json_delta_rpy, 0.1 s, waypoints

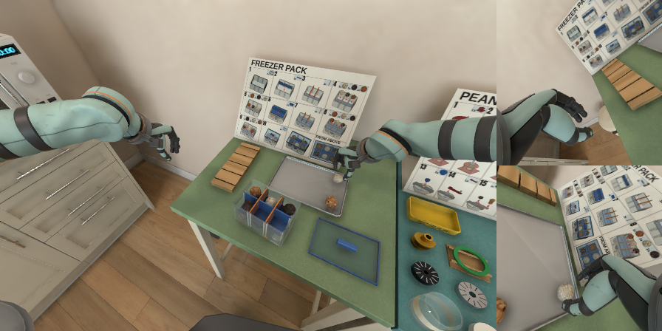R 589 -178 49, -8 -3 -100, 92 39 -9, 25, tips 12 13 104, 13 66 105, 5 36 62. L 482 303 152, 1 0 -100, -100 1 -1, 18, tips 12 -24 105, 20 -54 105, 6 -55 105. Base. Camera 149 17 499, 67 15 -72, 19 -98 -3

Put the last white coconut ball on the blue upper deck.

{"right": {"position": {"x": -0.2, "y": 0.1, "z": -5.2}, "grip": 0.30, "thumb": {"thumb_x": -0.1, "thumb_y": 2.5, "thumb_z": 0.0}, "index": {"index_x": 0.0, "index_y": -2.5, "index_z": 0.0}, "middle": {"middle_x": 0.5, "middle_y": 0.1, "middle_z": -0.5}}, "left": {"position": {"x": 0.3, "y": -0.3, "z": -0.1}, "grip": 0.23, "thumb": {"thumb_x": -0.2, "thumb_y": -0.1, "thumb_z": 0.0}, "index": {"index_x": 0.0, "index_y": 0.1, "index_z": 0.0}, "middle": {"middle_x": 0.0, "middle_y": -1.1, "middle_z": -0.4}}}
